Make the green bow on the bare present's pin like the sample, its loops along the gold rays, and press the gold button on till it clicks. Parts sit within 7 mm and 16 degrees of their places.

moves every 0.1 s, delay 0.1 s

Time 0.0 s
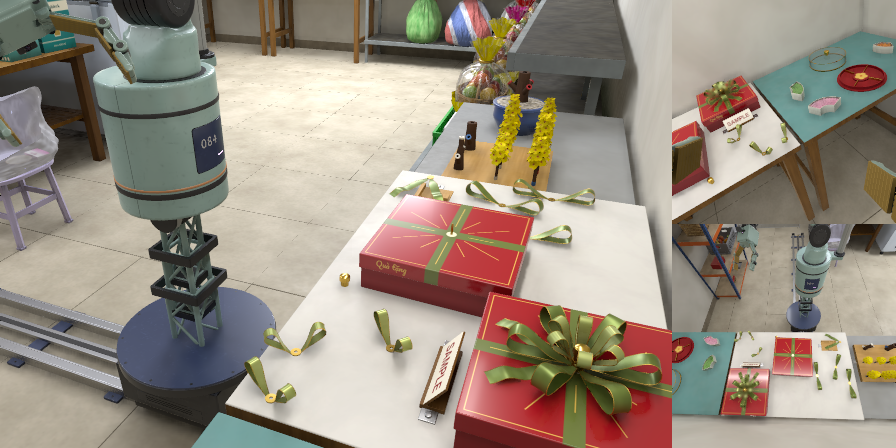C529 R409562451562559449423534446176e367397521

hold
R502500500500499500500
R504501501499498501460
R509502502498495502460
R514502503497492502460
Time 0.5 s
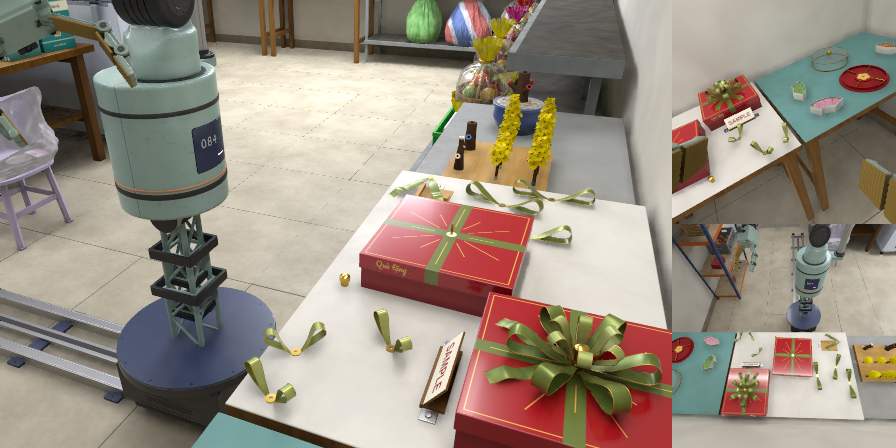C529 R410562451563559449424532444160e368397520

R520503503497488503460
R524504504496485504460
R527504504494483504460
R529504505494482504460
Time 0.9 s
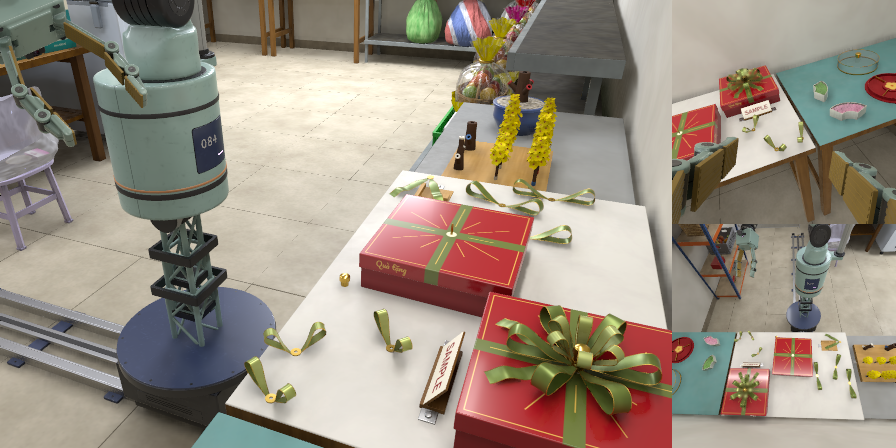C529 R419564453568560458434525429103e371398517

R529504505494482504460
R529504505493482504460
R529505505493482504500
R528505505493483504500
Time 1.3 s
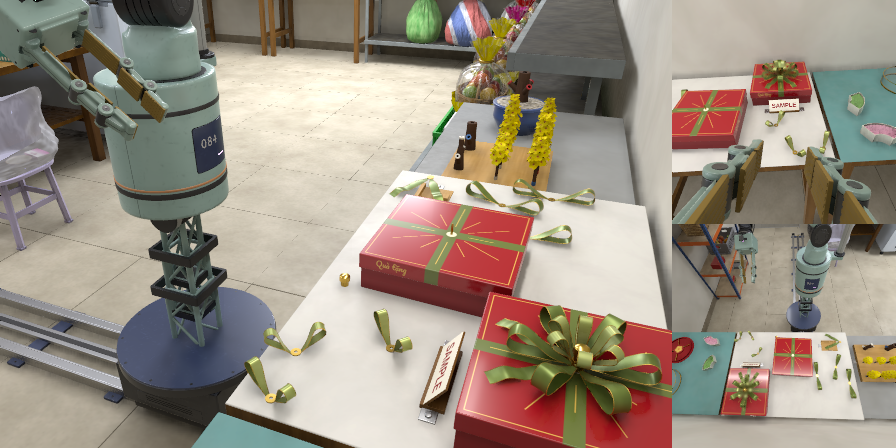C529 R431565455573561471454513412045e377400513

R528504505493483503500
R527504505493482503500
R527504505493482503500
R527504505492482502500
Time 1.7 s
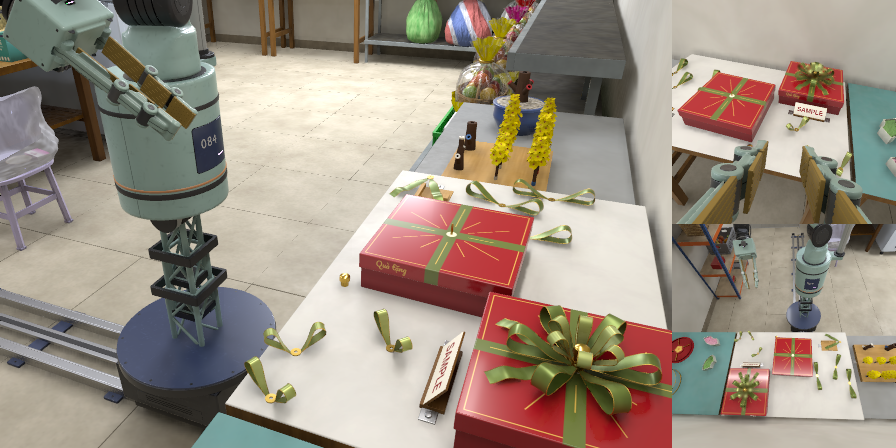C529 R443567457576563484478502402041e384402508

R527504505492483502500
R526504505492483502500
R527504505492482502500
R526504504492482502500
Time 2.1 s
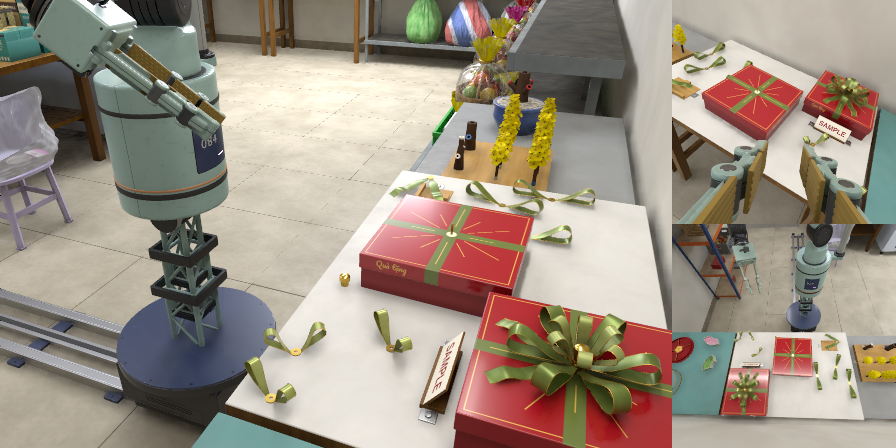C529 R454569459576565496504489401041e392403505

R526504504492483501500
R526503505492483501500
R525504504492483501500
R526504504492483501500
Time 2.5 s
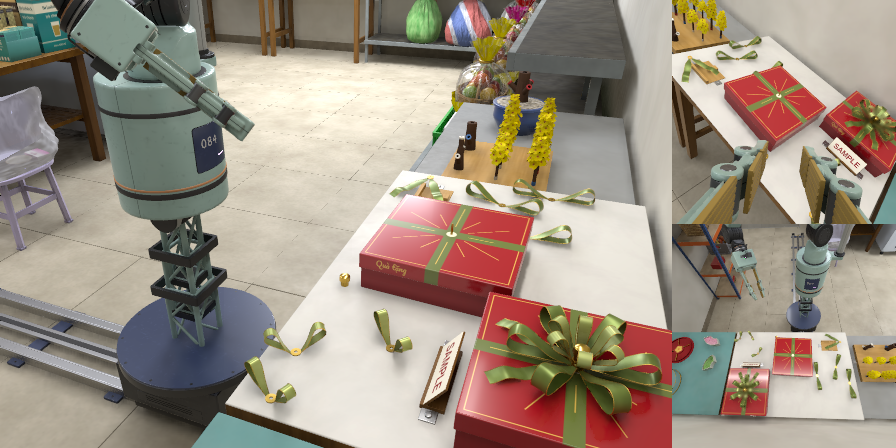C529 R465571461573568508530479407041e401405502

R526504505492483501500
R526504505492483501500
R526504504492483500500
R525504504491483500500
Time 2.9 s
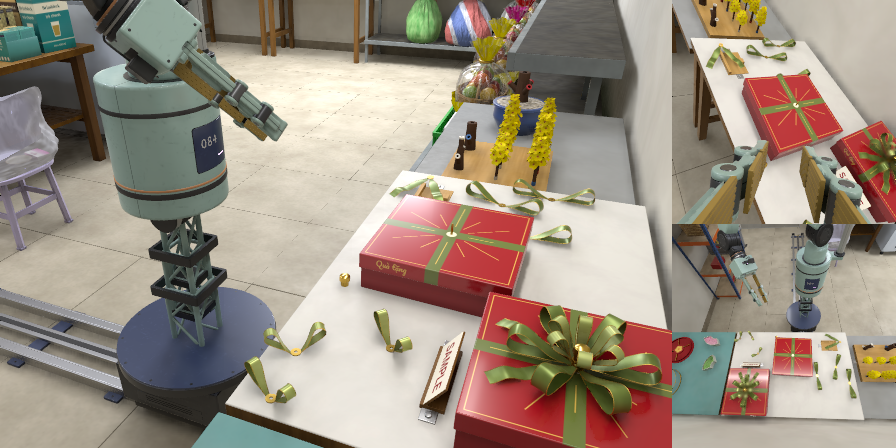C529 R476573463568571519553470421041e410407500

R525504504491483500500
R526504505492483500500
R526504504492483500500
R526504504492483499500
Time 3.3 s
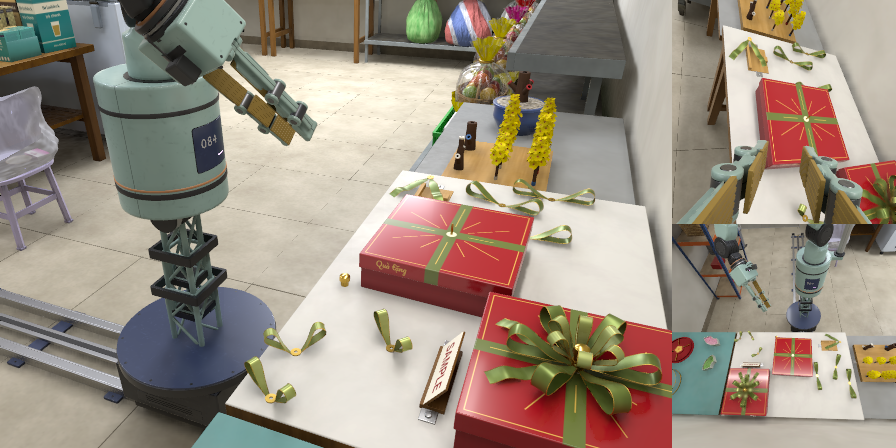C529 R487574465562574527571462442041e420409499

R525504505492483499500
R525504504492483499500
R526504504491482499500
R526503504491482499500
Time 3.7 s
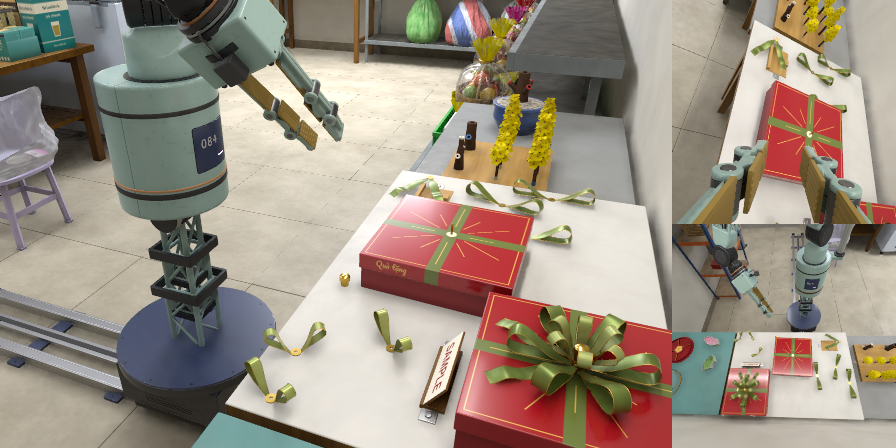C529 R498576467554577533583456467041e430411499

R526504504492483499500
R526504505492483499500
R526504505492483499500
R526504505492483499500
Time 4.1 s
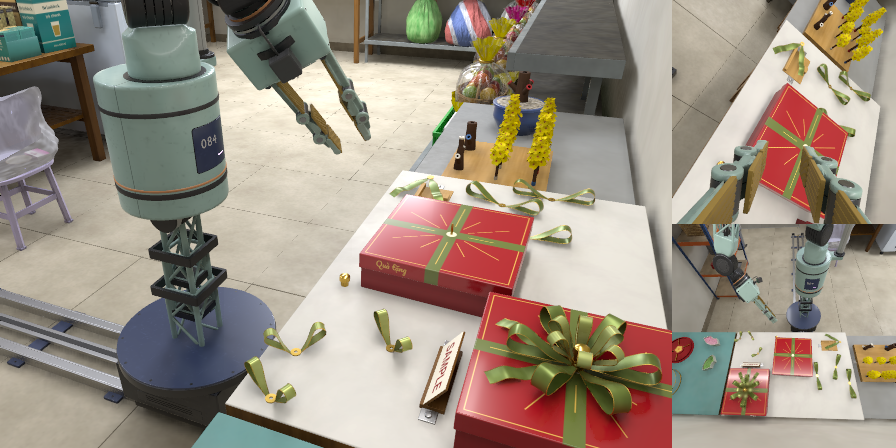C529 R509578469545581537588453496041e441413500

R526504504492483498500
R527504504492483498500
R526504504492483498500
R526504504492483498500
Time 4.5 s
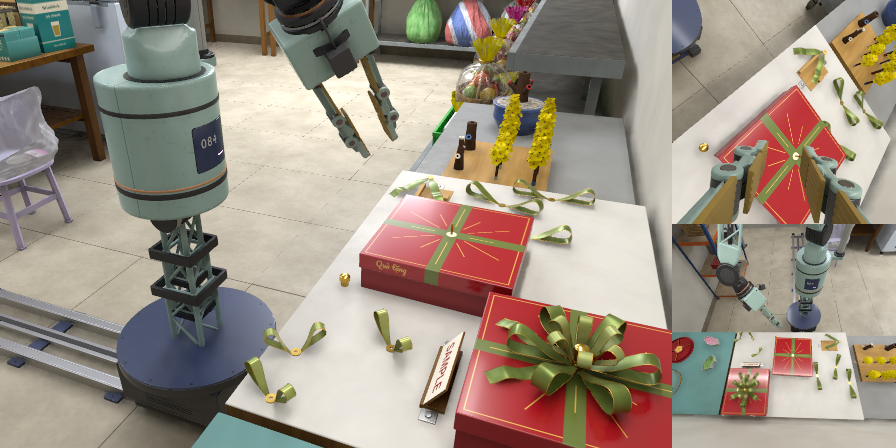C529 R520580471537585539585452524041e451416502

R527505504492483498500
R527505505492482499500
R527504505492482499500
R527504504493483498500
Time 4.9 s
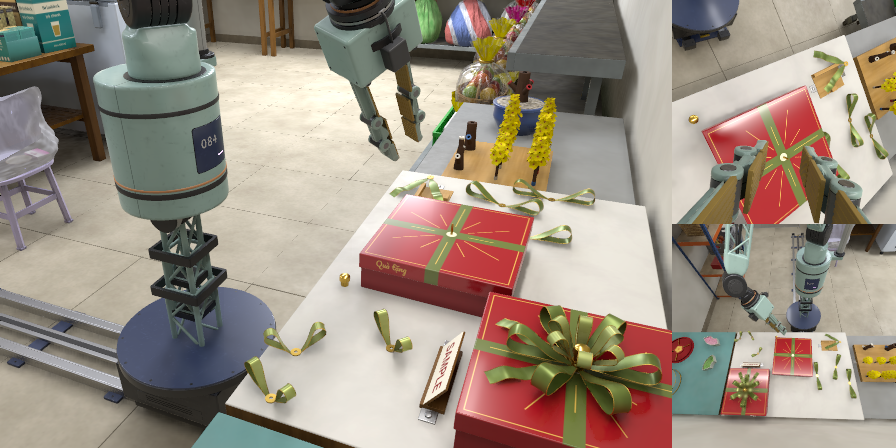C529 R531582473527588538574455550041e461418505

R528504504493483498500
R528505504492483498500
R528504505492482498500
R527504505492482498500
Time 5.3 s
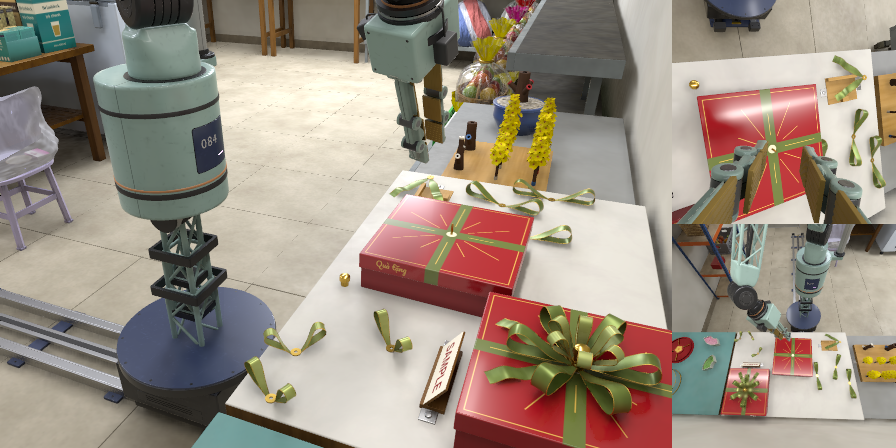C529 R543583475520592535557460572041e471422508

R528505504493483498500
R528505505493483498500
R529504504493482498500
R529504505492482498500
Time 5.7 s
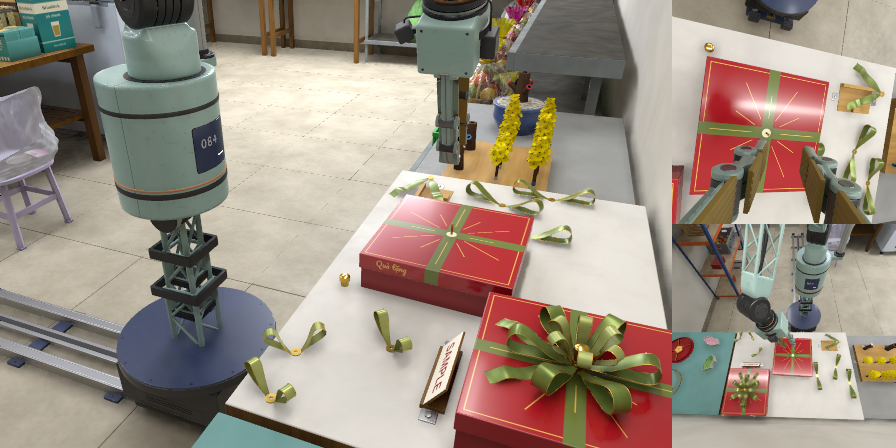C529 R555585477513595530535467588041e481425512

R529504505492482499500
R529505505493482499500
R529505505493482499500
R529505504493483498500
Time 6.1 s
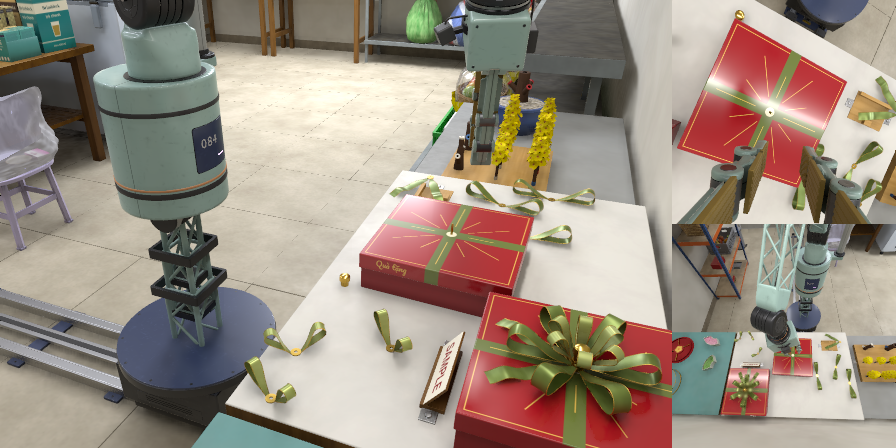C529 R567587479506597523509476597041e490429517

R530505505492483498500
R530505505492482499500
R530504505492482499500
R531505504493482499500
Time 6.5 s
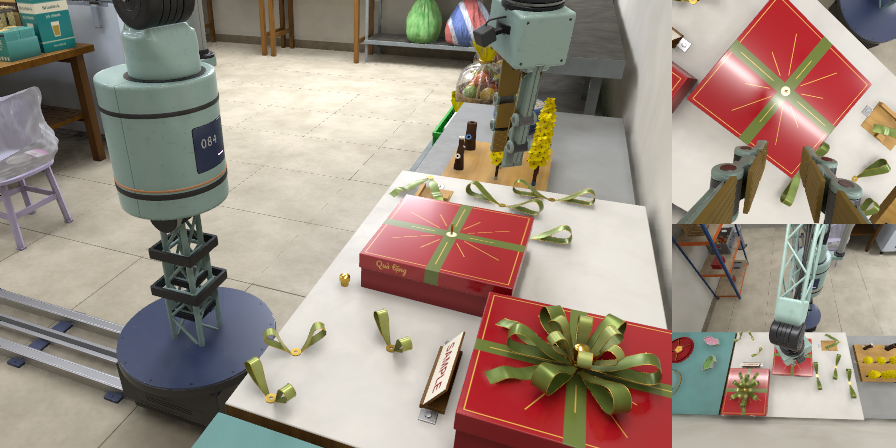C529 R579589481502599514482486597041e499433522

R530505505493483499500
R530505505493483499500
R526504505493485499500
R522504503494487499500
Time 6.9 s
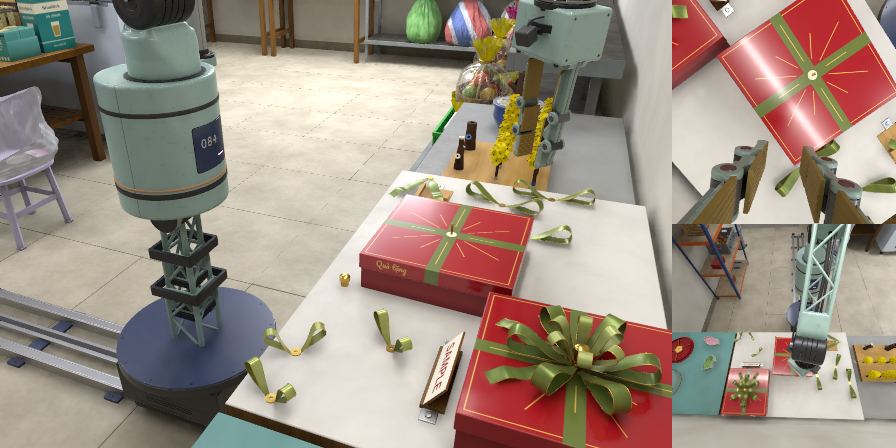C529 R592591483500600505458495591041e508438527

R516502502496491499500
R510501501497494499500
R505501500
hold
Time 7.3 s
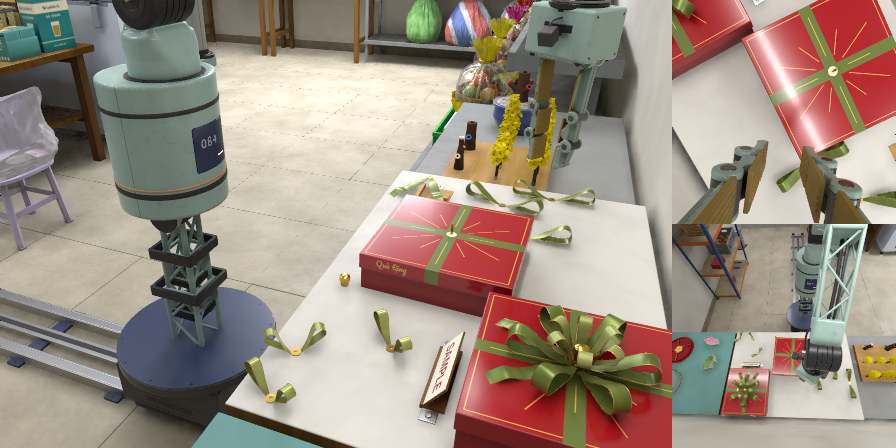C529 R598592483499600500447500585041e513441531

R500500500
R500500500500500500500
hold
hold
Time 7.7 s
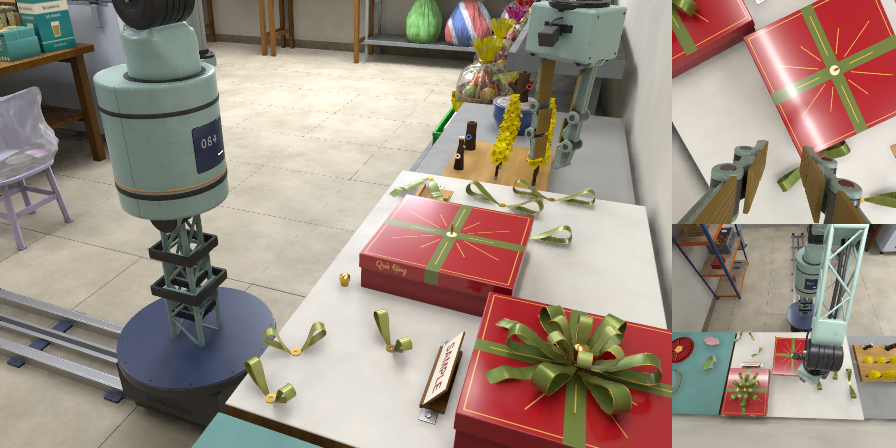C529 R598592484500600500447500585041e513441531

B496500500
B486500500
B472500500
B459500500
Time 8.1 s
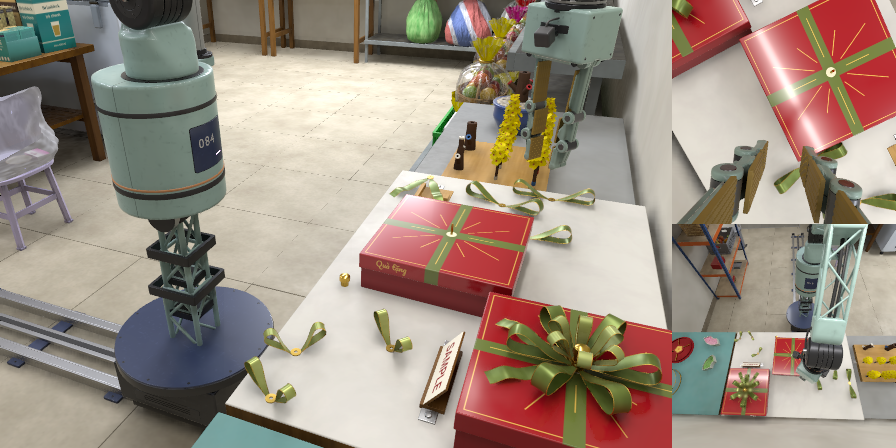C529 R595592485499600500447499585041e511441532

B450500500
B444500500
B441500500
B442500500
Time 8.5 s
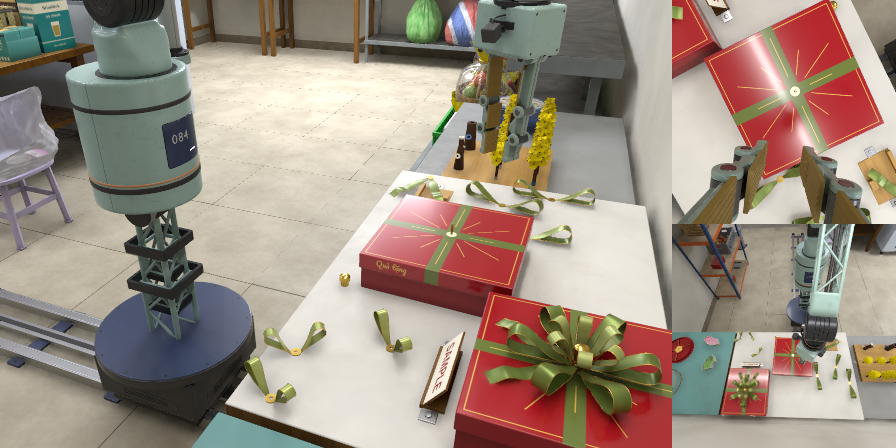C529 R575592493499600500447500585041e493442539

B447500500
B456500500
B467500500
B481500500
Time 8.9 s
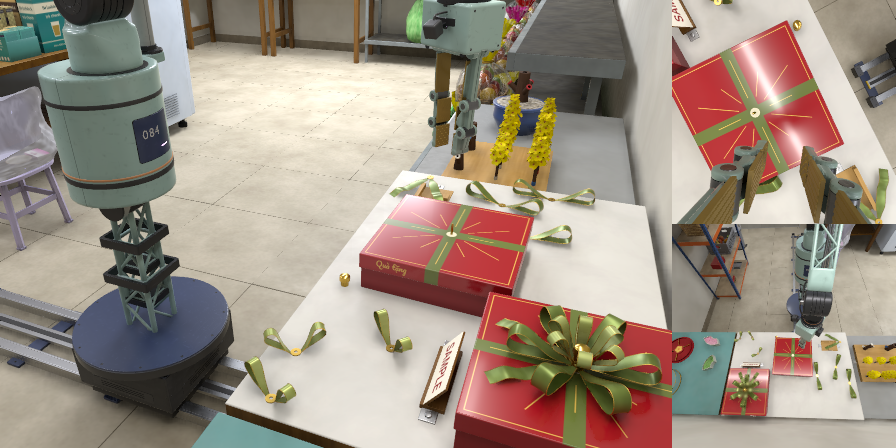C529 R554592502500600500447500585041e469441549

hold
hold
hold
hold
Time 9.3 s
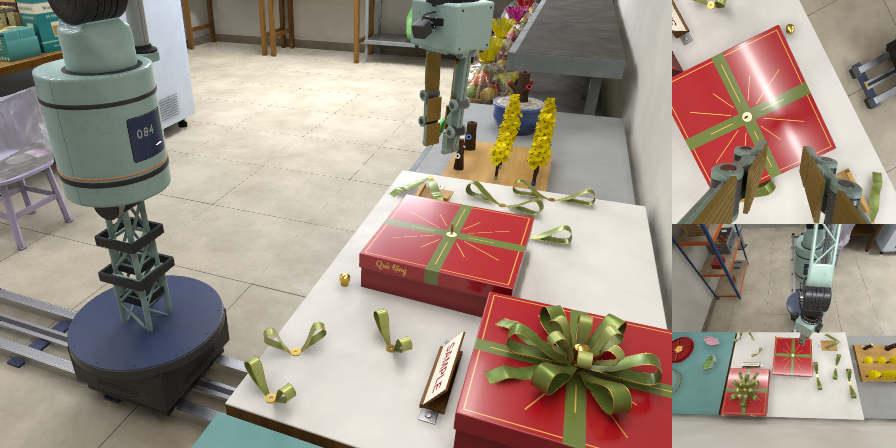C529 R553592502500600500447500585041e467441550

hold
hold
R498502507500500500489
R496505516501500499500
R494511529501500498500
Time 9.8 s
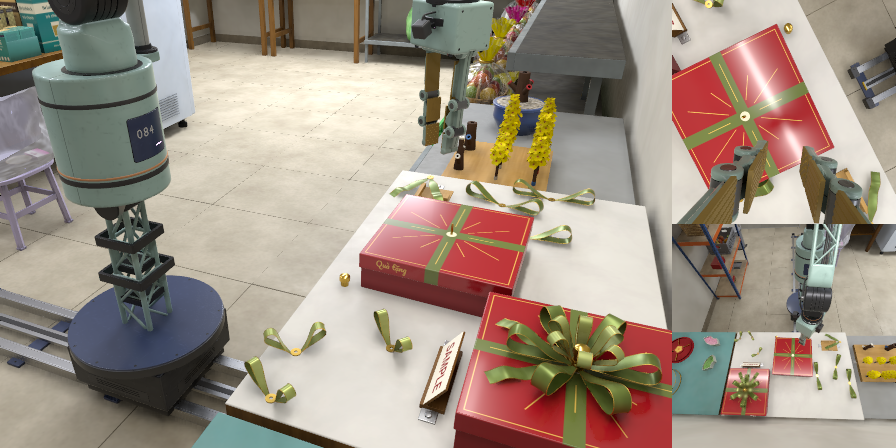C529 R552593504500600500447500585041e467441550

R491516539502500498500
R490521547502500498500
R489523549502500497500
R489525548503501497500
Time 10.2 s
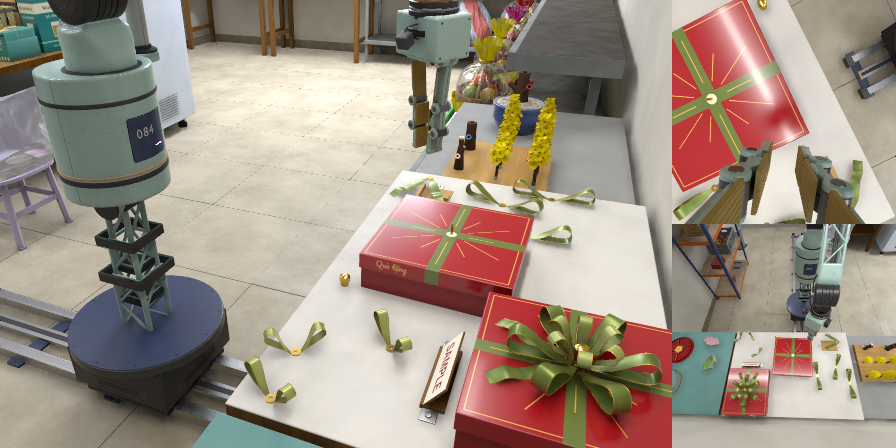C529 R549600521503600502447500585030e467437556

R489525548503501497500
R490528547504500498500
R490529547504500498500
R491530545504500498500
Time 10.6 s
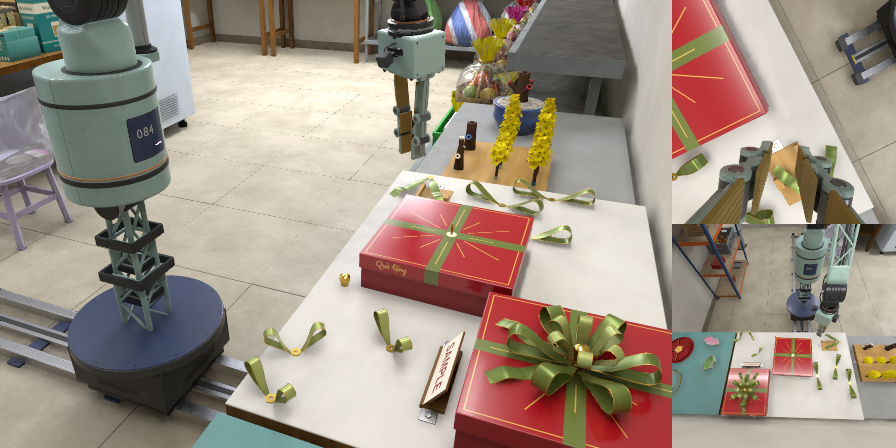C529 R543613543508600505448500585030e470435566

R491531545503500497500
R493533541503500497500
R494533534503500498500
R497527523503500499500
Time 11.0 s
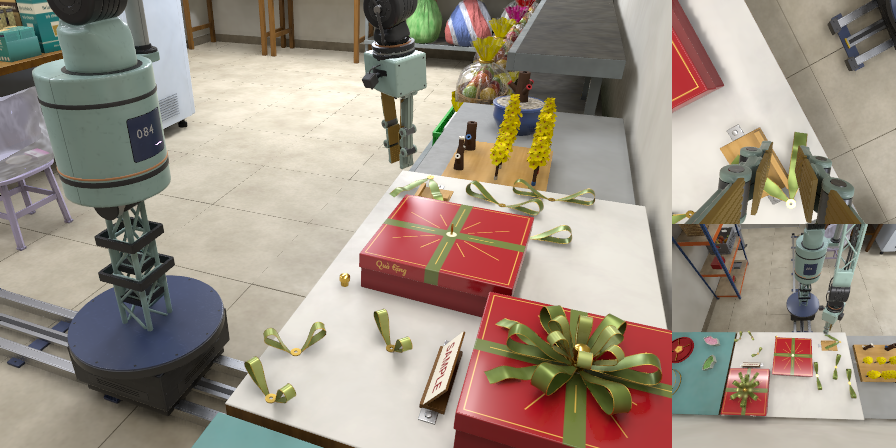C529 R540625559512599507448500585030e474438571

R499519514503500499500
R500509506
hold
hold
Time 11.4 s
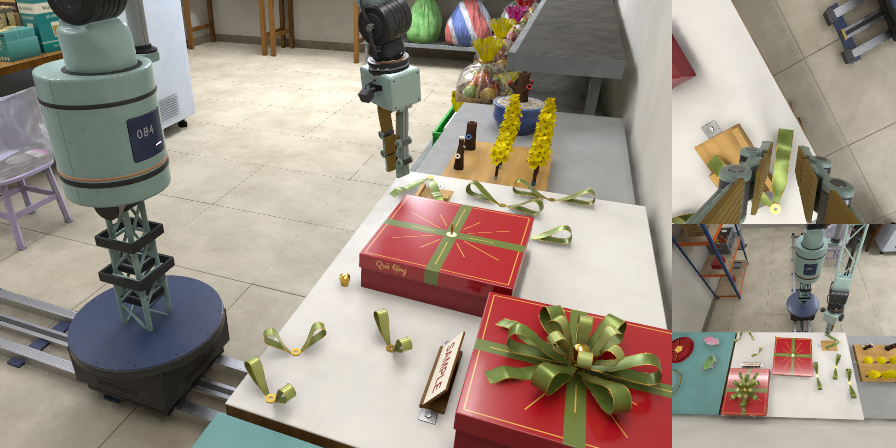C529 R540632564513599510448498585030e479443573

R500499499
hold
hold
R501508501
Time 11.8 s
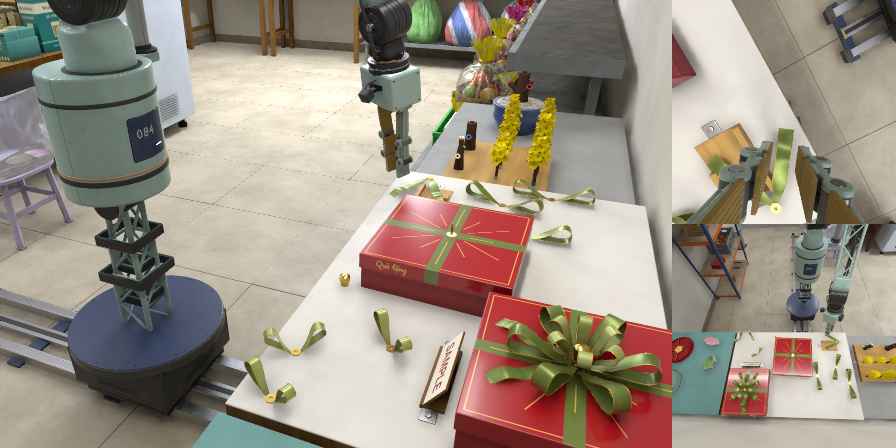C529 R540632564513599510448498585030e478443572

R503518502
R504528503500500501500
R504529503
R503523502500499500500
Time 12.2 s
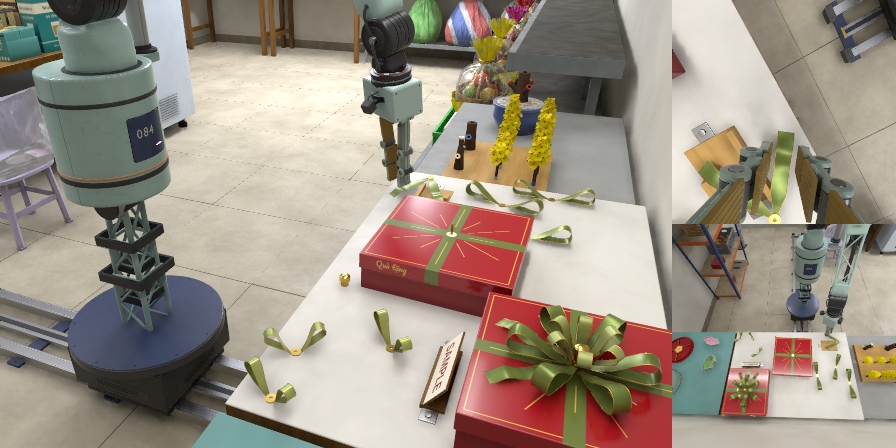C529 R541640565511599510448497585030e482448572

R502514501
R501505500
hold
hold
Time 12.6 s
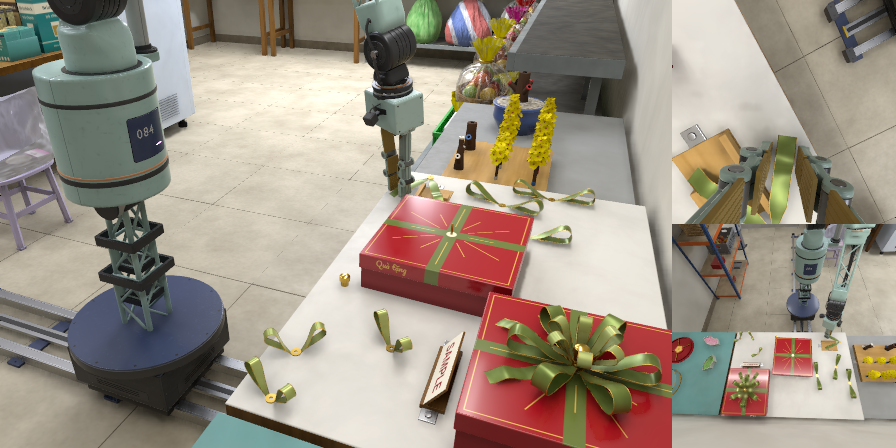C529 R542645565512599511447497585030e486454571

R500500501500500500488
hold
R500500500
hold
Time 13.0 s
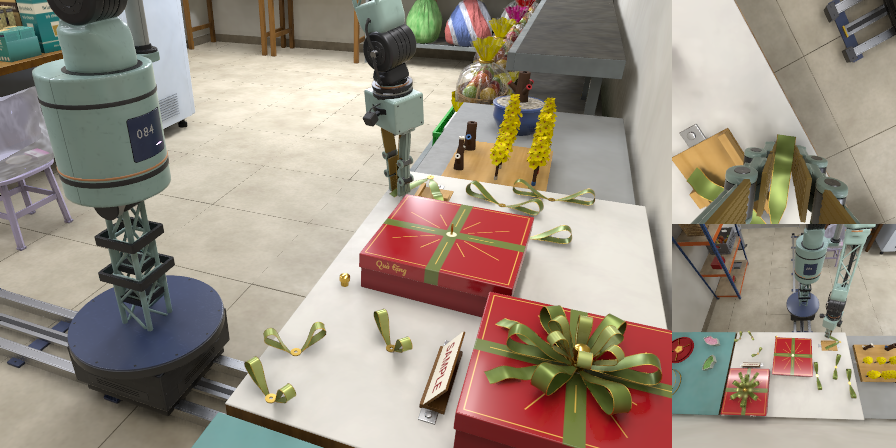C529 R542645566512599511447497585022e486454571

hold
R500500500500500500496
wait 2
R500496500
R500490499
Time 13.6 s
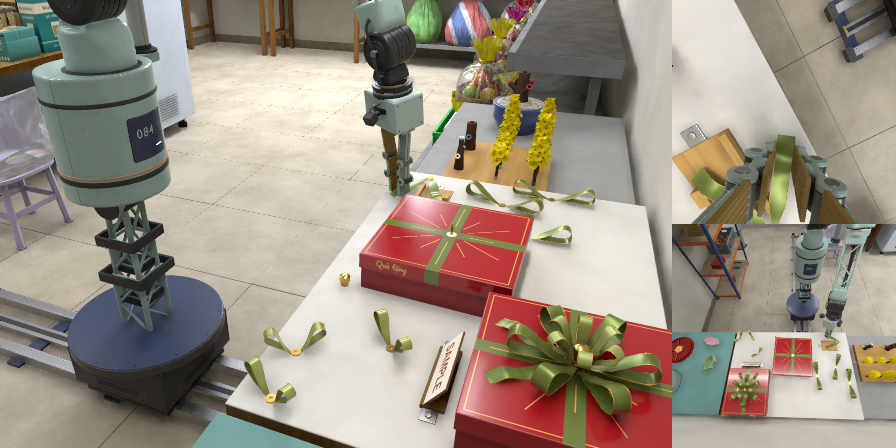C529 R542645565512599511447497585021e486454571

R500480496
R500472490500500501500
R499467479499500502500
R499468468
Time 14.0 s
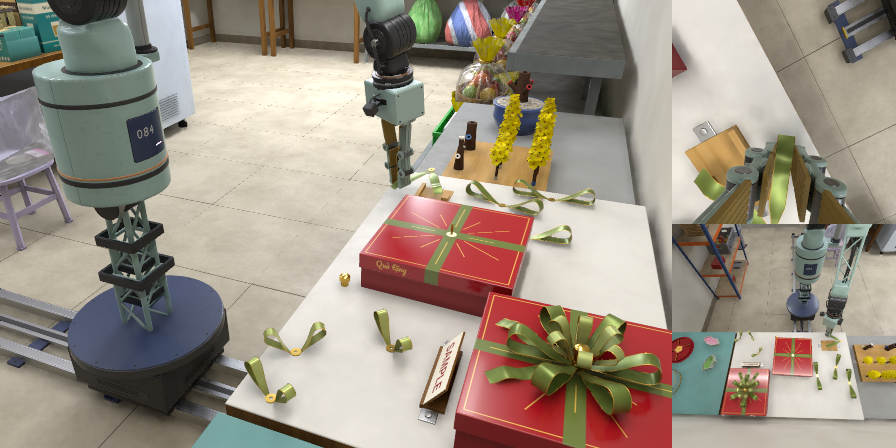C529 R542638564512599510447497585020e482448571

R499474459499499502500
R499479452498499502500
R499484450498499502500
R498486448498499502500
